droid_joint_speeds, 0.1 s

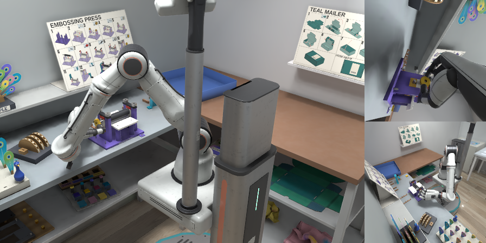R joints -48 31 116 -120 117 39, 519 104 104, 4 -98 -21, 97 -1 26, 14, tips 24 41 154, 25 90 156, 9 63 89, -14 60 80, -31 59 72. Torso joints 401. Base. Camera -752 971 889, 60 -66 -46, -73 -68 2

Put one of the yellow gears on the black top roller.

[0.04, -0.04, 0.06, -0.01, -0.04, 0.04, 1.00, 0.000, 0.000, 0.000, 0.000, 0.000, 0.000, 0.000, 0.000, 0.000, 0.000, 0.000, 0.000, 0.000, 0.000, 0.000, 0.000, 0.000, 0.000, 0.00]
